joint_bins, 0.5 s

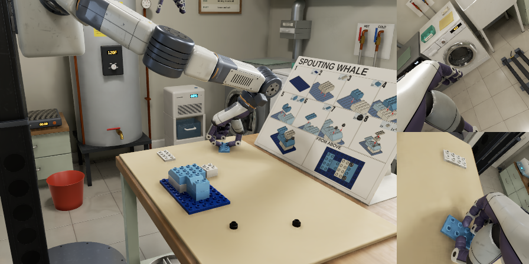R joints 48 52 -63 66 -84 102 40, 443 -404 13, -2 2 -100, -86 52 3, 8, tips 17 30 107, 18 62 108, 6 43 74, -10 40 66, -21 39 60. L joints 82 53 -52 109 66 -97 46, 560 255 400, 0 0 -100, -100 0 0, 96, tips 15 12 123, 21 -106 124, 4 -106 125, -13 -107 122, -28 -104 102. Torso joints 786. Base. Camera -79 -1262 390, 43 85 -31, 89 -45 0

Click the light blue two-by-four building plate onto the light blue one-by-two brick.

128 128 128 128 128 128 128 0 128 134 126 129 122 125 128 128 123 128 128 124 129 128 124 128 128 128 128 128 128 128 255 128 128 128 128 128 128 128 128 128 128 128 128 128 128 128 128 128 128 128
